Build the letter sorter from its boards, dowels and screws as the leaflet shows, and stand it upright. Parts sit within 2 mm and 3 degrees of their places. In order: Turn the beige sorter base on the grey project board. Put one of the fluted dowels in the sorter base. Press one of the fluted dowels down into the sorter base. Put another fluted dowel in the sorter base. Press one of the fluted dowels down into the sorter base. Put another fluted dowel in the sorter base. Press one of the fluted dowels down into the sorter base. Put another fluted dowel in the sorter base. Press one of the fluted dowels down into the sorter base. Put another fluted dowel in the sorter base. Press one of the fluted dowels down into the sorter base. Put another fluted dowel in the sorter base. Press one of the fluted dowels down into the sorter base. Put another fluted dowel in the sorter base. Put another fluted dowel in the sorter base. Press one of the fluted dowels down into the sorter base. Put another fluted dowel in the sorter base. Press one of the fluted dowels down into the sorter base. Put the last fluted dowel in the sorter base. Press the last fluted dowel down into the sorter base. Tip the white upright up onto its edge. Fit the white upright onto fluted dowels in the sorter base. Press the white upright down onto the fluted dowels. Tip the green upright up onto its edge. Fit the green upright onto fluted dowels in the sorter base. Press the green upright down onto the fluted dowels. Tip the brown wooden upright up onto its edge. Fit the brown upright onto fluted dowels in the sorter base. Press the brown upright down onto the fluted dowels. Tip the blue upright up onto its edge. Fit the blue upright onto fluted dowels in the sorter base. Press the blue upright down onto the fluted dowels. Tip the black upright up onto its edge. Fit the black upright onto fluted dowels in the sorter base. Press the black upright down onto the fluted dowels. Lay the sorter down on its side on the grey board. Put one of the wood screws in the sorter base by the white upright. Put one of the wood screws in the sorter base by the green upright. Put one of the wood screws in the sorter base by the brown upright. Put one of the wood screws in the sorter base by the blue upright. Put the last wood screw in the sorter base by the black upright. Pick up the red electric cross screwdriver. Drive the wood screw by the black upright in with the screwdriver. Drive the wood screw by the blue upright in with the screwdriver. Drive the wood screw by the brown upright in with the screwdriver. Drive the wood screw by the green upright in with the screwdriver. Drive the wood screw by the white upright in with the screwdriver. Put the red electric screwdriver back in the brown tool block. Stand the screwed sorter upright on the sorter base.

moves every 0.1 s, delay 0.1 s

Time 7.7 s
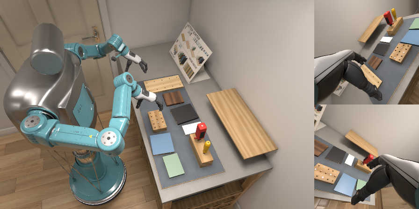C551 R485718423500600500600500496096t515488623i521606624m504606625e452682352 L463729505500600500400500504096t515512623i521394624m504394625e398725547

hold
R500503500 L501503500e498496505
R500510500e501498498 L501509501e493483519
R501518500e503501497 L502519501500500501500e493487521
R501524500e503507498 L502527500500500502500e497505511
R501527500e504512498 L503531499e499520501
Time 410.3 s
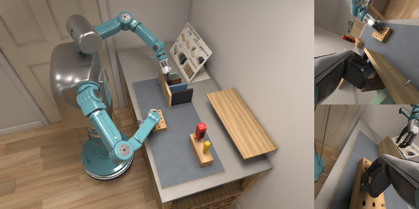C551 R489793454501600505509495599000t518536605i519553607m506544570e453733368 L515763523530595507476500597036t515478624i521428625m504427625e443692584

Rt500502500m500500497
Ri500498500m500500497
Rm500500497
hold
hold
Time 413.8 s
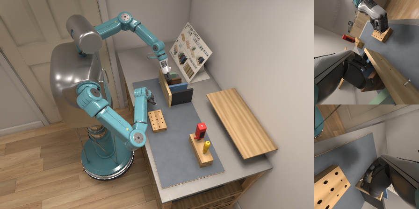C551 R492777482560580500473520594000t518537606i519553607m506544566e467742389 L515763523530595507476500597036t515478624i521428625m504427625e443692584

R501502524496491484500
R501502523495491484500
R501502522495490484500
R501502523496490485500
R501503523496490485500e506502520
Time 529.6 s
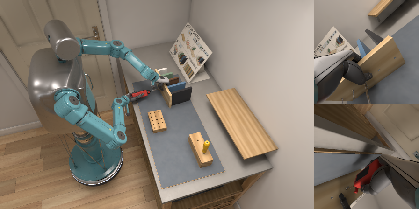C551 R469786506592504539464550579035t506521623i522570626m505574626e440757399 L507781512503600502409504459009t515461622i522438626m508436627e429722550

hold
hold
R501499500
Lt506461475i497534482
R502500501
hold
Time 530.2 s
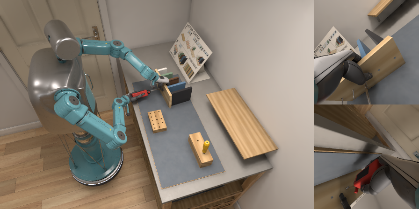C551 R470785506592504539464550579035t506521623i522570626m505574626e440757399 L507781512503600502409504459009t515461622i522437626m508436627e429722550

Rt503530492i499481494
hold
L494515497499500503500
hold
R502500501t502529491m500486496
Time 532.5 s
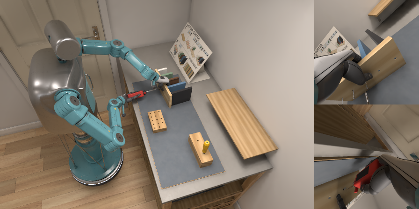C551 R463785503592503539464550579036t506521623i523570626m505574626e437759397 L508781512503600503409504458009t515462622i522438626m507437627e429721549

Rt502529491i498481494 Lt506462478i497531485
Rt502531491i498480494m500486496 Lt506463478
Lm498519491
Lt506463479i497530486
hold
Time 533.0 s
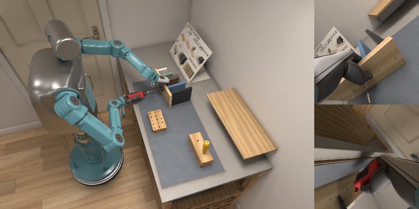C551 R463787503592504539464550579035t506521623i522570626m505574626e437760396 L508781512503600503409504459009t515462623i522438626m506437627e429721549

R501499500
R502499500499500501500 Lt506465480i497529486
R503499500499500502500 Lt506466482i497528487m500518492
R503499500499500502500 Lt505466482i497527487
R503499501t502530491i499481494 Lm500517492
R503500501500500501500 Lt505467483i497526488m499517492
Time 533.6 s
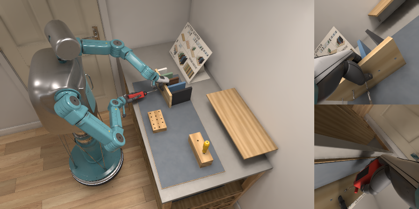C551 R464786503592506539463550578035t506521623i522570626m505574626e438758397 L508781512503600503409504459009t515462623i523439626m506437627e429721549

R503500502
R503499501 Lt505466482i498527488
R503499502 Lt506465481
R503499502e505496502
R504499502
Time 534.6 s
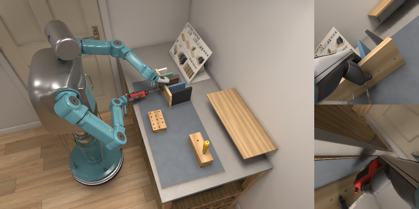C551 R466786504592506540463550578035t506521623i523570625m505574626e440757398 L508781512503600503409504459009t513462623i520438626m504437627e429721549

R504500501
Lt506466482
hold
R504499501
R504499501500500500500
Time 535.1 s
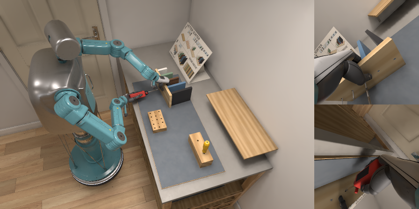C551 R466786504592506540463550578035t506521623i523569625m505574626e440757398 L508781512504600503409504459009t513462623i520438626m504437627e429721549

L498502500
L497505500500500501500
R505499501 L495508499500500502500
Rt504529491 L493511498500499503500
R505498502 L492515498499499504500t505467482i500528487m501519491
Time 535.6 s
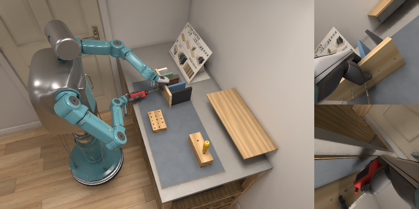C551 R466786504591506540462550578035t506521623i523569625m505574626e440757398 L508781512503600503409504459009t513461623i520438626m504436627e429721549

L490518498499500504500t507467482i500529486
R506499502t504531490i498480493m500485495 L489520497500500504500t508466481i500531485
Rt504532490 Lt508464479i499533484m501522490
R507499501t504533489i498479493 L491519497499500505500t509461474i499538480m501525488
Rt505535489i498478493m500485495 Lt509461474
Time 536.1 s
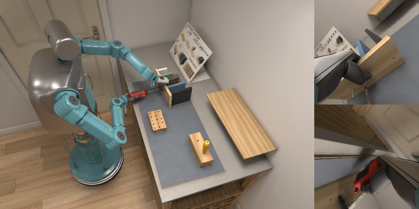C551 R466786505592506540463550578035t506521623i523569625m505573626e440757398 L507781512503600503409504458009t513458622i520435626m504434627e429721549

Lt509461473i498539479m499526488
R508499502 L491518496499500504500
Rt504533489i498479493
Rt504532490i498480493 L492518495
hold
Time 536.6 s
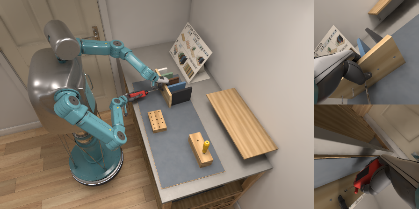C551 R466786505592506540463550578035t506521623i523569625m505573626e440757398 L507781513502600503410503457009t515458621i523435627m511434627e429721549

Rt504531491i498481494m500486496
R508499501
R509499502
hold
hold
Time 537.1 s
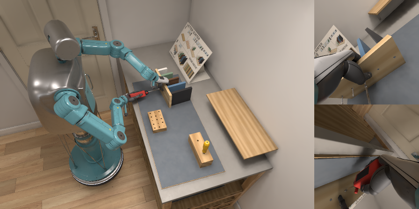C551 R466786505592506540463550578035t506521623i523569625m505573626e440757398 L507782513502600503410504457009t515458621i523435627m511434627e429721549

hold
R509498502
hold
R510499502
hold
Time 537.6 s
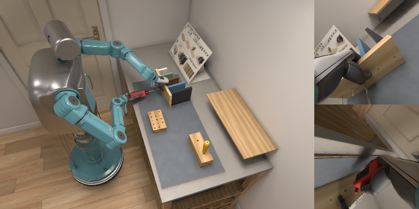C551 R466786505592506540463550578035t506521623i523569625m505573626e441757399 L507782513502600503410504457009t515458621i523435626m511434627e429721549

hold
Rt511531491m499486495
R510499502
hold
Rt509533490i497479493m500486495
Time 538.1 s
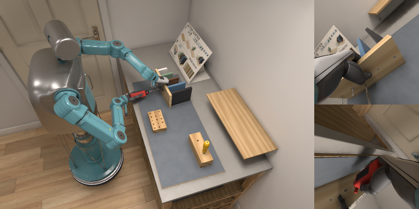C551 R466786505592506540463550578036t508520623i523569625m504573626e441757399 L507782513502600503410504457009t515458621i523435627m511434627e429721549

R510499502
R511499502 L492518494
Rt510535489i499478492m500485495
hold
R511499502
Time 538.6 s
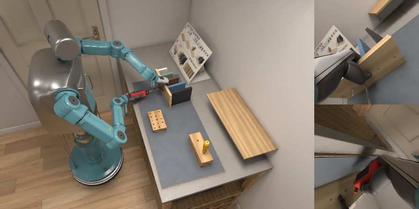C551 R467786505592506540463550578036t508520623i522569625m504573626e441757399 L507782512503600503410504457009t515458621i523435627m511434627e429721549

hold
R511499502
hold
R511499502
R512499502
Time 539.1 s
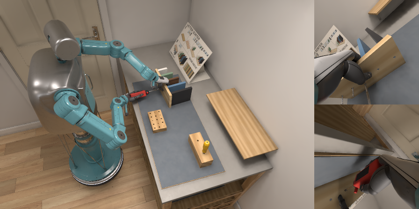C551 R467786505592506540463550578036t508520623i522569625m504573626e441757399 L507782512503600503410504457009t515458621i523435627m511434627e429721549

hold
hold
hold
R512499502
hold
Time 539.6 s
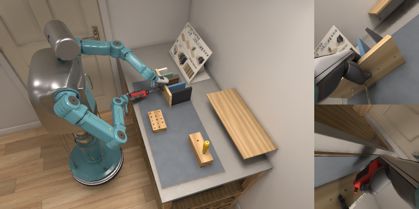C551 R467786506592506540463550578036t508520623i522569625m504573626e441756399 L507782512503600503410504457009t515458621i523435627m511434627e429721549

hold
hold
hold
hold
hold
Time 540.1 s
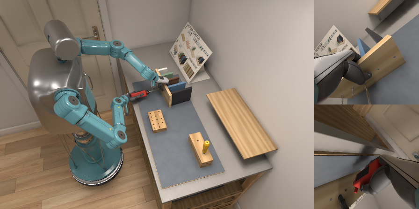C551 R468786506591506540463550578036t508520623i522569625m504573626e441756399 L507782512503600503410504457009t515458621i523435627m511434627e429721549

hold
R511499502
hold
R511499502
hold
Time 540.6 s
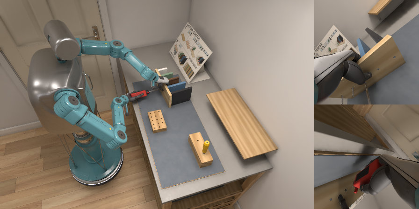C551 R468786506591506540463550578035t508520623i522569625m504573626e441756399 L507782512503600503410504457009t515458621i523435627m511434627e429721549

R511499502
L492518493
R512499502
hold
R512499502
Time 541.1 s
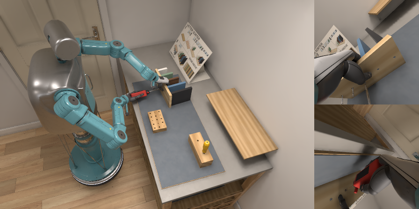C551 R468786506591506540463550578035t508520623i522569625m504573626e441756399 L507782512503600503410504457009t515458621i523435627m511434627e429721549

hold
R512499502 L492519493
hold
R513499502
hold
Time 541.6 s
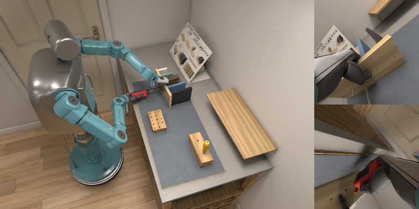C551 R468786506591506540463550578035t508520623i522569625m504573626e441756399 L507782512503600503410504457008t515458621i523435627m511434627e429722549

hold
R513499503
hold
R513499502
R513499502
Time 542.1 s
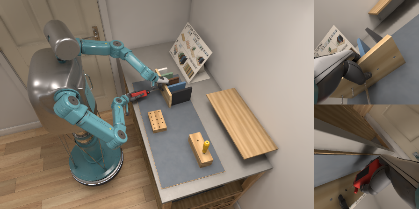C551 R468786506592506540463550578035t508520623i522569625m504573626e441756399 L507782512503600503410504457008t515458621i523435627m511433627e429722549

R514499502
hold
L492520493498501505500
hold
R514499502
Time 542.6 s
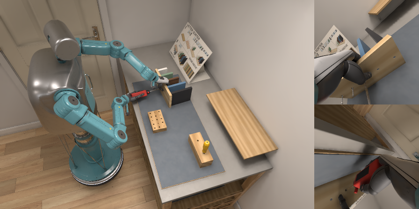C551 R469786506591506540463550578035t508520623i522569625m504573626e441756399 L507782512503600503410504457008t515458621i523435627m511433627e429722548

hold
R514499503
hold
hold
R515499502
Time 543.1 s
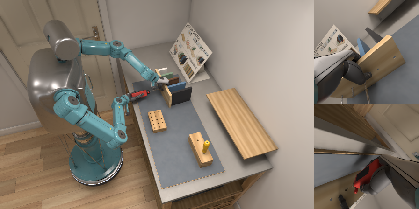C551 R469786506592506540463551578035t508520623i522569625m504573626e442756400 L507782512503600503410504457008t515457621i523435627m511433627e429722548

L492520493
R515498502
hold
R515499503
R515499503501501501500
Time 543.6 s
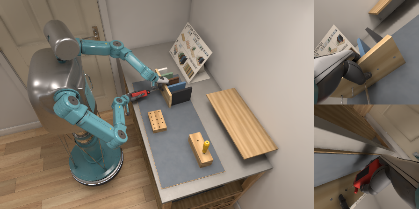C551 R469786506591506540463551578035t508520623i522569625m504573626e442756400 L507782512503600503410504457008t515457621i523435627m511433627e429722548

L492521492
hold
R516499502
hold
hold
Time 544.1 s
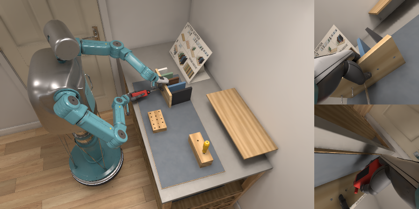C551 R469786506592506540463550578035t507520623i522569625m504573626e442756400 L507782512503600503410504456008t515457621i523435627m511433627e429722548

Rt510536488i498478492
hold
hold
hold
hold
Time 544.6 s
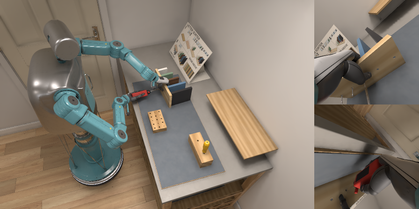C551 R469786506592506540463550578035t507521623i522569625m504573626e442756400 L507782512503600503410504456008t515457621i523435627m511433627e429722548

R515498502
hold
hold
R515498503
hold
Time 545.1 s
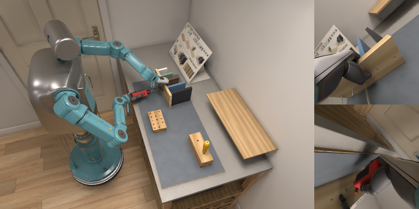C551 R470786506591506540463551578035t507521623i522569625m504573626e442756400 L507782512503600503410504456008t515457621i523435627m511433627e429722548

R516499502t511535489
R516499502
hold
R516498503 L492520492498502505500
hold
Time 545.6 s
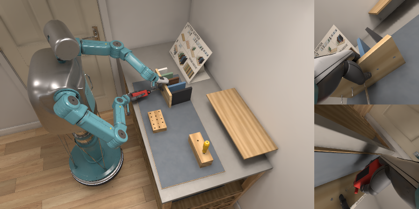C551 R470786506591506540463551578035t507520623i522569625m504573626e442756400 L507782512503600503410504456008t514457621i523435627m511433627e429722548

hold
R516498502502500501500
hold
R516499502
hold
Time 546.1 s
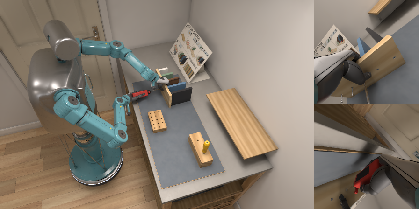C551 R470786507591507540462550578035t507520623i522568625m504573626e442755400 L507782512503600503410504457008t514457621i523435627m511433627e429722548

R516498503501501501500
hold
hold
R516499502
hold
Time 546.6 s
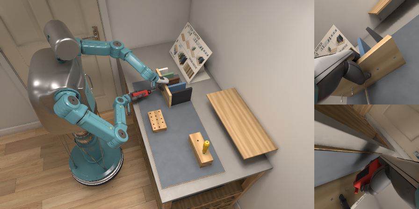C551 R471786507591507540462550578035t507520623i522568625m504573626e442755400 L507782512503600503410504457008t514457621i523434627m511433627e429722548

R516499502
hold
hold
R516499503
hold
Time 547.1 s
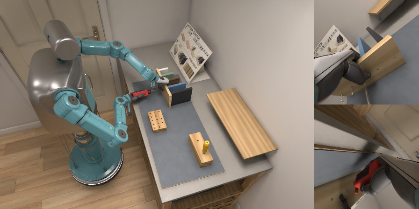C551 R471786507591507540462550578035t507520623i522568625m504573626e442755400 L507782512503600503410504457008t514457621i523434627m511432627e429722548

R516498502
R516498502
L490520491
R516499502
R516499502502501501500
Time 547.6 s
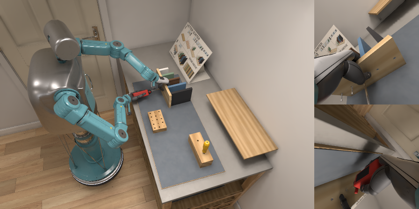C551 R471786507591507540462550578035t507520623i522568625m504573626e443755400 L507782512503600503410504457008t514456620i523434627m511432627e429722548

hold
R517499502
hold
hold
R517498503
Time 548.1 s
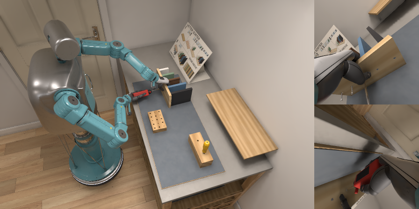C551 R472786507591507540462550578035t507520623i522568625m504573626e442755400 L507782512503600503410504457008t514456620i523434627m512432627e429722548

hold
hold
hold
hold
hold
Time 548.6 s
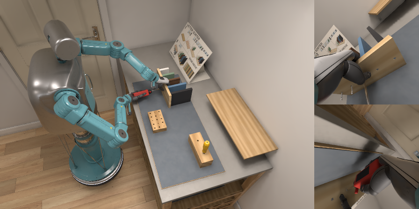C551 R472786507591507540462550578035t506520623i523568625m504573626e443755400 L507782512503600503410504457008t514456620i523434627m512431628e429722548

hold
hold
hold
R515498503
R515498504502502501500
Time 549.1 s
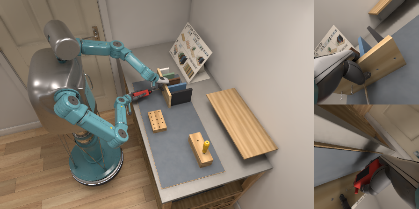C551 R472786507591507540462550578035t506520623i523568625m504573626e443755400 L507782512503600503410504457008t513456620i523434627m512431628e429722548

R516498505502503501500
R516499505502503501500 L490520492
R516499504502503501500
R517498504502503501500t513536489m500484495 Lt509464475
R517498505502503501500 L490521492
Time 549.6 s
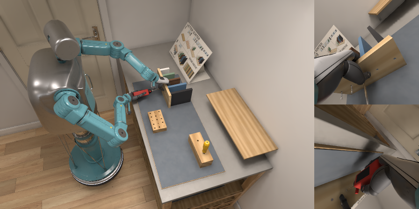C551 R472786508592507538464549579035t505520623i523568625m505573626e442756402 L507782512503600503410504457008t513455620i523433627m512431628e429722548

R517498504501503501500
R517498503
R517498502502502500500
hold
hold
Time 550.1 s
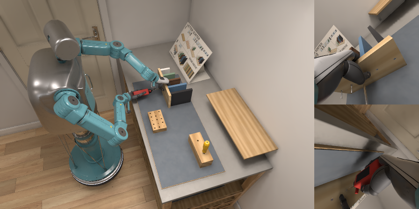C551 R472786509593507536466550580035t505521623i523568625m505573626e442757404 L508782512503600503410504457008t513455620i523433627m512431628e429722548

R517498501
hold
hold
hold
hold
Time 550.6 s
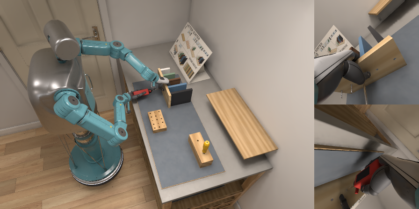C551 R472786509593507536466550580035t505521623i523568625m505573626e441757404 L508782512503600503410504457008t513455620i523433627m512431628e429722548

hold
hold
hold
hold
hold
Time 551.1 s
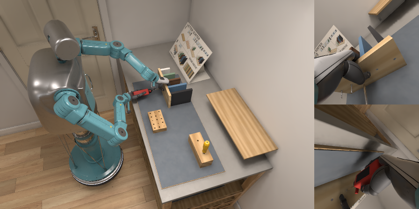C551 R472786509593507536466550580035t505521623i523568625m505573626e441757404 L508782512503600503410504457008t513455620i523433627m512431628e429722548

hold
hold
hold
hold
hold
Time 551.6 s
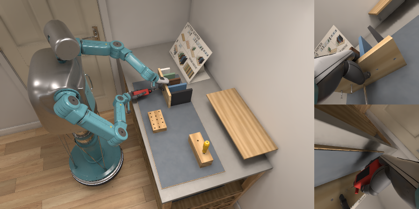C551 R472786509593507536466549580035t505521623i523568625m505573626e441757404 L508782512503600503410504457008t513455620i523433627m512431628e429722548

hold
hold
hold
hold
hold
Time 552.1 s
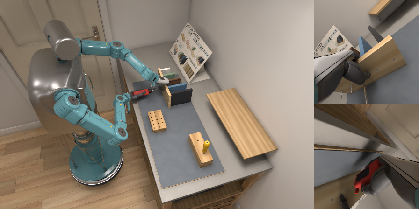C551 R472786509593507536466550580035t505521623i523568625m505573626e441757404 L508782512503600503410504457008t513455620i523433627m512430628e429722548

hold
hold
hold
hold
hold
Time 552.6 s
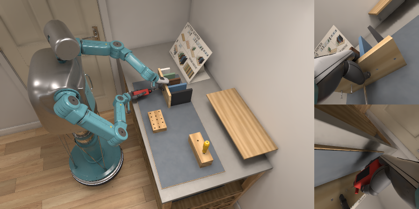C551 R472786509593507536466550580035t505521623i523568625m505573626e441757404 L508782512503600503410504457008t513455620i523433627m512430628e429722548

hold
hold
hold
hold
hold
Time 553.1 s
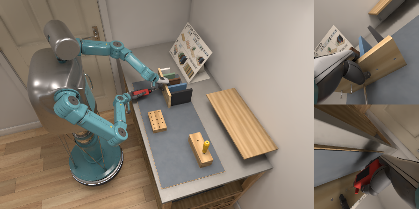C551 R472786509593507536466550580035t505521623i523568625m505573626e441757404 L508782512503600503410504457008t513455620i523433627m512430628e429722548

hold
hold
hold
hold
hold
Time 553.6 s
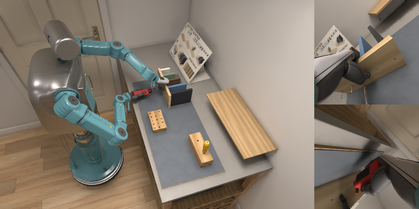C551 R472786509593507536466549580035t505521623i523568625m505573626e441757404 L508782512503600503410504457008t513455620i523433627m512430628e429722548

hold
hold
hold
hold
hold
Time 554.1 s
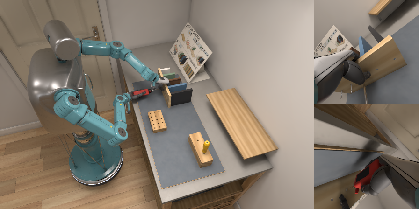C551 R472786509593507536466550580035t505521623i523568625m505573626e441757404 L508782512503600503410504457008t513455620i523433627m512430628e429722548

hold
hold
hold
hold
R517498501
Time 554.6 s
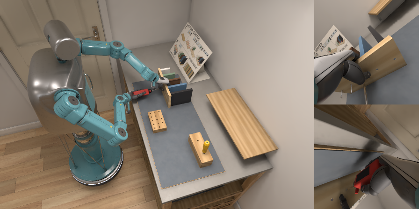C551 R472786509593507536466550580035t505521623i523568625m505573626e441757404 L508782512503600503410504457008t513455620i523433627m512430628e429722548

hold
R516498501 L490518493
R513498501 L493514495499501504500
R509499501501501500500 L496509497499501502500
R504499501501500500500 L499504500499501501500
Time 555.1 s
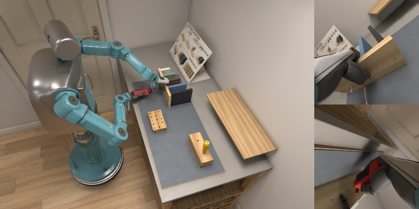C551 R472786509593506536466550580035t505521623i523568625m505573626e441757404 L508782512503600503410504457008t513455620i523433627m512431628e429722548

R497500500 L500502500499500501500t504480490i497522492m495517494
R491500499500500501500 Lt500499499i500499500m500499500
R484501498 L499503500t500499499i500497500m501498500
R479501497t508536489m500485495 Lt501500499i501497500m502498500
R480500500t506535489 L500498500i500498500m501498500
